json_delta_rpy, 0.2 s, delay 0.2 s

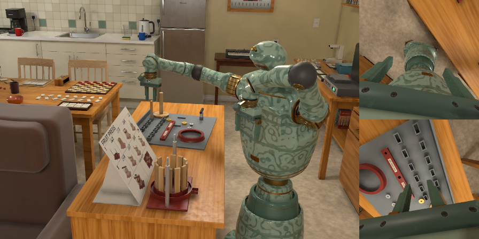R 392 -618 203, 1 0 -100, 59 -81 1, 34. L 287 73 226, 0 0 -100, 0 -100 0, 110. Base. Camera 1309 1192 832, -49 -80 -35, -86 52 2

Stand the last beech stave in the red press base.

{"right": {"position": {"x": -23.6, "y": -43.5, "z": -4.8}, "rotation": {"roll": 0.2, "pitch": 0.0, "yaw": 3.1}}}
